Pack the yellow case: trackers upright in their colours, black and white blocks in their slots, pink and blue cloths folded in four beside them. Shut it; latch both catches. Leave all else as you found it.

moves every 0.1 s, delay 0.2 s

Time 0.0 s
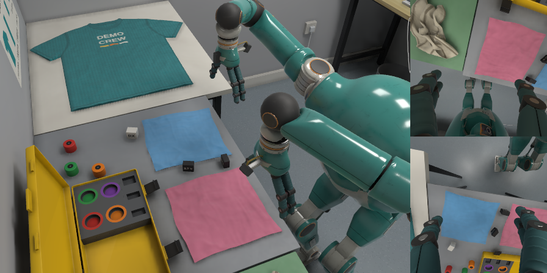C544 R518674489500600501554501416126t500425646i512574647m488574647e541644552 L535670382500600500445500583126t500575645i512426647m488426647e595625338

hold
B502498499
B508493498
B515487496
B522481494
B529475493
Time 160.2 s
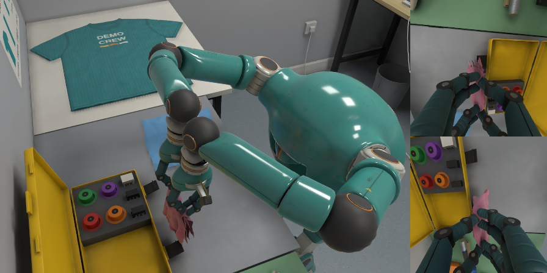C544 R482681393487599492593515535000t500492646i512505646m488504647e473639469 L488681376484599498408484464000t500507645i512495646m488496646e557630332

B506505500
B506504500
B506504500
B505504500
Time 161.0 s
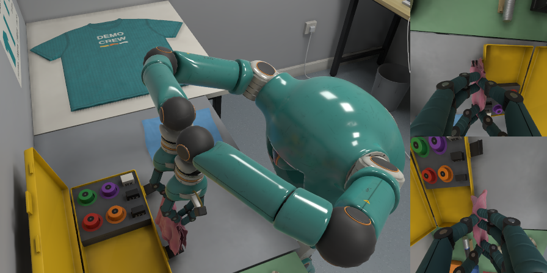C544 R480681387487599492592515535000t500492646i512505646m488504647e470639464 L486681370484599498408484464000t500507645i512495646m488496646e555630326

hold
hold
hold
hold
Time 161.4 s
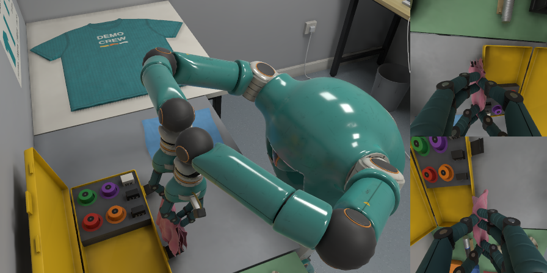C544 R480681386487599492592515535000t500492646i512505646m488504647e470639463 L485681369484599498408484464000t500507645i512495646m488496646e555630325

R500500500 L500500500
hold
hold
hold
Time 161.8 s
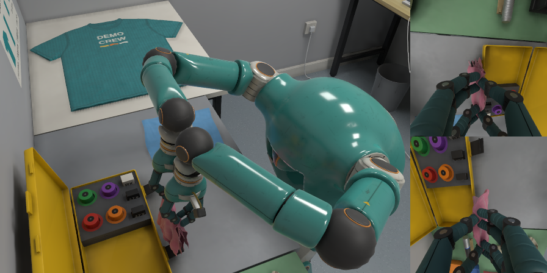C544 R480681386487599492592515535000t500492646i512505646m488504647e470639463 L485681369484599498408484464000t500507645i512495646m488496646e555630326

hold
hold
hold
hold
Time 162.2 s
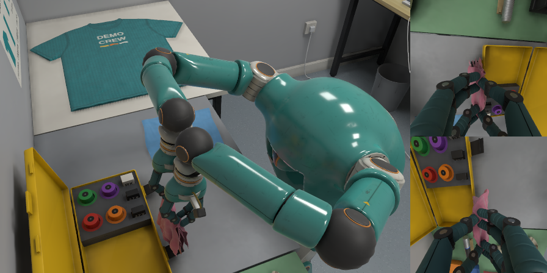C544 R480681386487599492592515535000t500492646i512505646m488504647e470639463 L485681369484599498408484464000t500507645i512495646m488496646e555630326

hold
hold
hold
hold
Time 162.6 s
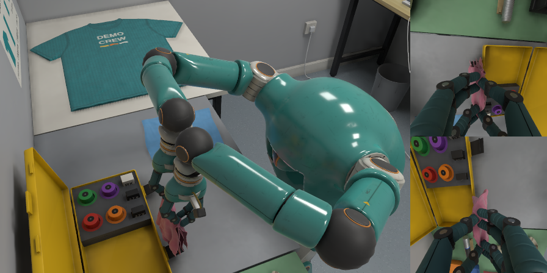C544 R480681386487599492592515535000t500492646i512505646m488504647e470639463 L485681369484599498408484464000t500507645i512495646m488496646e555630326

hold
hold
hold
hold
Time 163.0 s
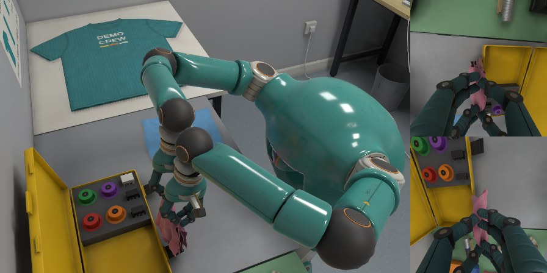C544 R480681386487599492592515535000t500492646i512505646m488504647e470639463 L485681369484599498408484464000t500507645i512495646m488496646e555630326

hold
R497500499 L497500498
R493500497500500501500 L493500497499500501500
R487500494499500502500 L488500494499500502500
R482500492499499503500 L483499492499499503500
R478500490499499504500 L478499489499499503500
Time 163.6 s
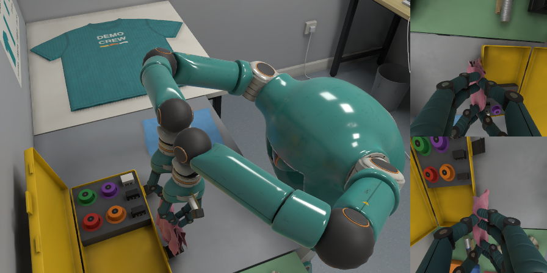C544 R477681385486599491592516535000t500492646i512505646m488504647e470639462 L483681369483598497408483464000t500507645i512495646m488496646e554630326

R475499489498500505500 L475499488498499504500
R473499489498500505500 L474500487498499504500
R472499489498499504500 L474500487498499504500
R473500489498499504500 L474500487498499504500
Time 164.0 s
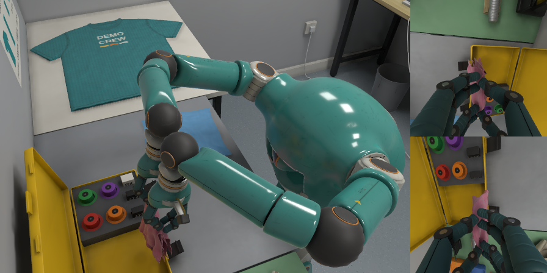C544 R467680381481597489591522535000t500492646i512505646m488504647e470640460 L473680364478597495410477463000t500507645i512495646m488496646e549632328

R473501490498500505500 L475501488498500504500
R475502490498500505500 L476502488498500504500
R475502490498500504500 L477503488498499504500
R475502491499501504500 L477503489498499504500
